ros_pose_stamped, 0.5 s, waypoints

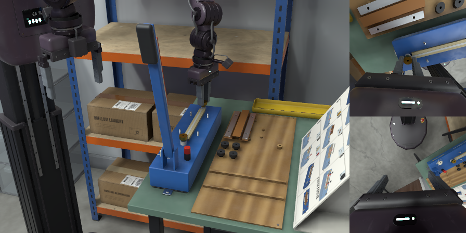R 267 -32 325, 0 0 -100, 0 100 0, 110. L 201 460 94, 0 0 -100, 13 -99 0, 22. Base. Camera 1037 -448 676, -65 60 -46, 69 72 -3
right_pose: {position: {x: 0.2675, y: -0.0322, z: 0.3247}, orientation: {x: 0.000, y: -1.000, z: 0.001, w: 0.001}}
right_gripper: {position: 0.1100}
left_pose: {position: {x: 0.2009, y: 0.4597, z: 0.0943}, orientation: {x: -0.998, y: -0.066, z: -0.002, w: 0.001}}
left_gripper: {position: 0.0223}
base: {forward: 0.0000, left: 0.0000, turn_left: 0.000}

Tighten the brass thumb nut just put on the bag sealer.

right_pose: {position: {x: 0.2675, y: -0.0323, z: 0.3247}, orientation: {x: 0.000, y: -1.000, z: 0.002, w: 0.002}}
left_pose: {position: {x: 0.2007, y: 0.4599, z: 0.0944}, orientation: {x: -0.870, y: 0.492, z: -0.002, w: -0.001}}
left_gripper: {position: 0.0333}
base: {forward: 0.0000, left: -0.0001, turn_left: 0.000}
